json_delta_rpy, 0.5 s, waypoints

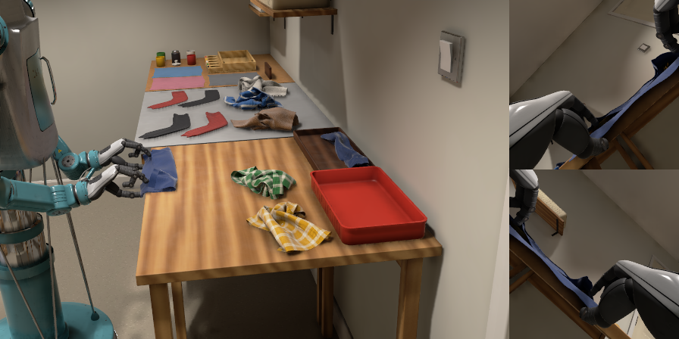R 367 -116 0, 90 -2 -44, 44 0 90, 15, tips 15 26 124, 16 68 125, 6 43 75. L 382 96 2, 90 -6 -44, -44 3 -90, 16, tips 15 -25 125, 15 -68 126, 6 -44 74. Base. Camera 414 -1583 603, 17 92 -37, 98 -19 -3

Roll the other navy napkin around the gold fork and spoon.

{"right": {"position": {"x": 1.6, "y": 0.4, "z": 11.6}, "grip": 0.16, "thumb": {"thumb_x": 0.1, "thumb_y": 0.4, "thumb_z": -0.4}, "index": {"index_x": -0.1, "index_y": 0.2, "index_z": 0.0}, "middle": {"middle_x": -0.9, "middle_y": 0.0, "middle_z": -0.4}}, "left": {"position": {"x": -0.1, "y": -0.2, "z": 11.2}, "rotation": {"roll": 0.0, "pitch": 0.1, "yaw": 0.0}, "grip": 0.16, "thumb": {"thumb_x": 0.0, "thumb_y": -0.1, "thumb_z": 0.0}, "index": {"index_x": 0.0, "index_y": 0.6, "index_z": -0.6}, "middle": {"middle_x": -0.1, "middle_y": 0.0, "middle_z": -0.2}}}
